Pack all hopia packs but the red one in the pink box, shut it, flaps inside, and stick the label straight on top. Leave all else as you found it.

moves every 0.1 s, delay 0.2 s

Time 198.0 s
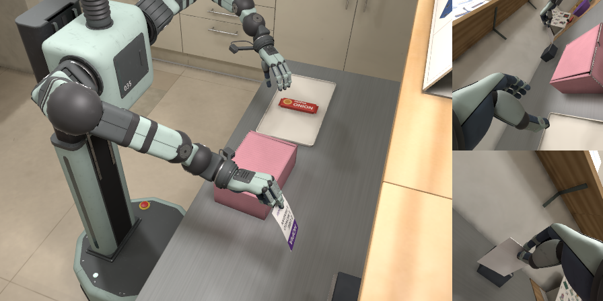C543 R524687407558576471568435466000t512535604i514544605m505537555r491536548e431617405 L533696529518591462461542582062t513498605i518424605m503423605r489423602e478654626

B487520500
B480530501
B474539501
B469546501
B467549500
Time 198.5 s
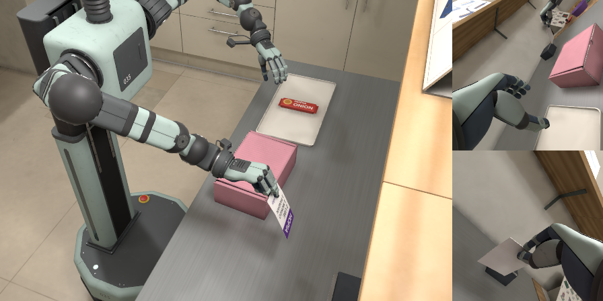C543 R522687418558576471568435466000t512535604i514544605m505537555r491536548e430617414 L531696540518591462460542582062t513498605i518424605m503423605r489423602e475654635

B466551501
B466552501
B467550501
B470544500
B474538500
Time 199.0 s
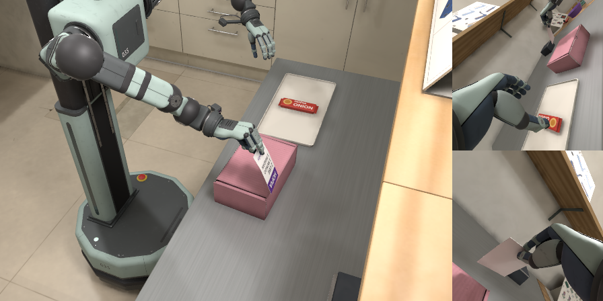C543 R516687452558576471568435466000t512535604i514544605m505537555r491536548e424617446 L525695574518591462460542582062t513498605i518424605m503423605r489423602e469654668

L499499496 B480530500
B487519501
B494509501
hold
R499500497501500500500
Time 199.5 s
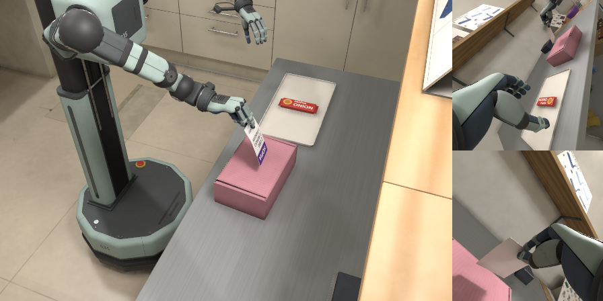C543 R512686473558576471568435467000t512535604i514544605m505537555r491536548e420617469 L521695595518591462460542581062t513498605i518424605m503423605r489423602e465653690

hold
hold
R498498503
hold
hold
